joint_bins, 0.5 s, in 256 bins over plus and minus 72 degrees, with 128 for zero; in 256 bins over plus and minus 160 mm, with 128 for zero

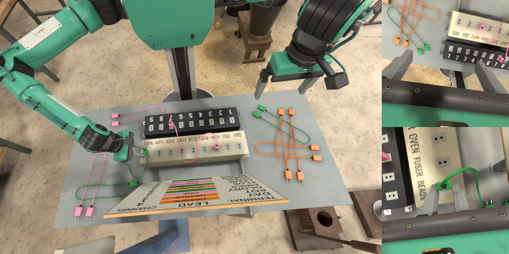R joints 84 53 -103 103 105 -51 -48, 567 -187 126, 1 50 -87, 100 -2 0, 24. L joints 120 52 -102 104 111 -97 52, 545 278 416, 0 0 -100, 0 -100 0, 110. Torso joints 687. Camera 818 36 818, -44 -2 -90, 9 99 -7

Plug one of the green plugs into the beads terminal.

125 127 128 126 127 130 127 0 128 128 128 128 128 128 128 255 128
